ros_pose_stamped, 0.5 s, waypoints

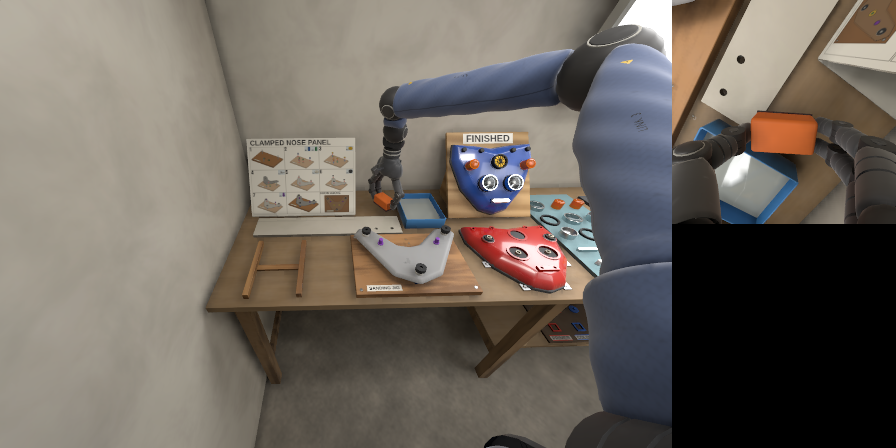R 892 -344 70, -2 1 -100, 93 38 -1, 74, tips 0 -49 177, 15 47 178, -15 47 178. Base. Camera 142 -20 598, 76 -13 -64, -17 -99 0
pose: {position: {x: 0.8918, y: -0.3437, z: 0.0703}, orientation: {x: -0.558, y: -0.830, z: 0.001, w: 0.009}}
gripper: {position: 0.0739}
thumb: {thumb_x: 0.0000, thumb_y: -0.0492, thumb_z: 0.1767}
index: {index_x: 0.0152, index_y: 0.0472, index_z: 0.1776}
middle: {middle_x: -0.0152, middle_y: 0.0471, middle_z: 0.1777}
base: {forward: 0.0000, left: 0.0000, turn_left: 0.000}

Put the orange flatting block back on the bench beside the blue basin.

pose: {position: {x: 0.9205, y: -0.3446, z: 0.0351}, orientation: {x: -0.597, y: -0.802, z: -0.002, w: 0.004}}
gripper: {position: 0.0591}
thumb: {thumb_x: 0.0000, thumb_y: -0.0240, thumb_z: 0.1728}
index: {index_x: 0.0152, index_y: 0.0266, index_z: 0.1747}
middle: {middle_x: -0.0152, middle_y: 0.0264, middle_z: 0.1748}
base: {forward: 0.0000, left: 0.0000, turn_left: 0.001}
